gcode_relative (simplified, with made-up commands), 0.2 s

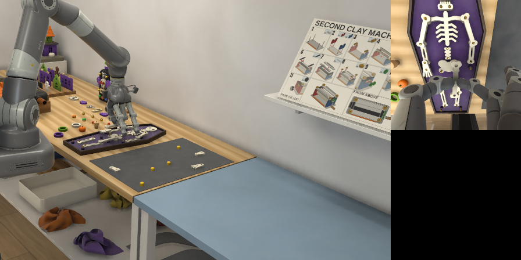R 495 182 81, 0 0 -100, 14 -99 0, 4, tips 0 -15 158, 30 111 167, 0 12 160, -30 111 168. Base. Camera -275 -1666 786, 50 80 -34, 86 -51 7

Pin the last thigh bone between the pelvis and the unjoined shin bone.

G91 G1 X-31.5 Y25.3 Z-13.2 A0.0 B0.1 C-1.1 S0.0
